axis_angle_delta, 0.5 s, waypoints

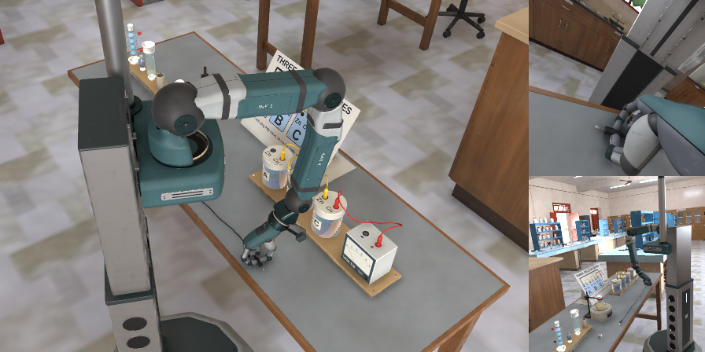R 253 5 -4, -1 -15 -99, -100 6 0, 0, tips 17 35 106, 21 55 107, 7 43 67. Base. Camera -8 -966 1293, 19 70 -69, 97 -22 5

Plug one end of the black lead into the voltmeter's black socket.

position: 0.0 0.0 0.9; thumb: 0.3 1.2 -0.6; index: -0.1 -1.2 -0.7; middle: 0.0 0.1 -0.4
